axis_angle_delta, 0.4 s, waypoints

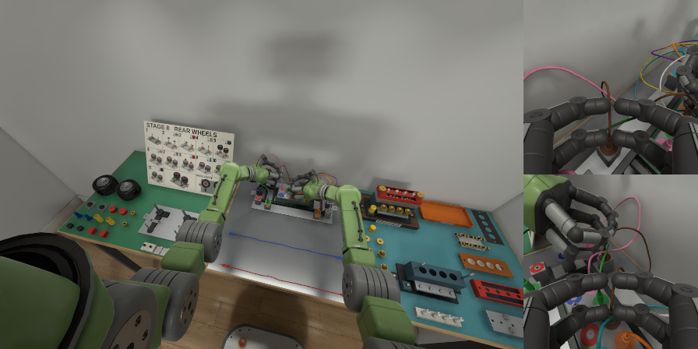R 690 0 940, 48 74 -47, 84 -54 0, 3, tips 18 -10 130, 18 9 130, -18 9 130, -18 -9 130. L 744 78 942, 61 -64 -47, -72 -69 0, 2, tips 18 10 131, 18 -8 131, -18 -9 130, -18 9 130. Base. Camera 112 17 1637, 65 14 -75, 21 -98 0

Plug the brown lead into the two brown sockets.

right position: -0.5 -0.5 1.4; rotation: 0.51 -0.83 0.23 0.4; gripper: 1.2; thumb: 0.0 -0.4 0.0; index: 0.0 0.5 0.1; middle: 0.0 0.6 0.0; ring: 0.0 -0.7 0.0
left position: -0.6 0.3 1.4; rotation: -0.62 -0.78 0.01 0.3; gripper: 1.3; thumb: 0.0 0.3 0.0; index: 0.0 -0.7 0.0; middle: 0.0 -0.4 0.0; ring: 0.0 0.5 0.0
base: 0.0 0.0 0.0
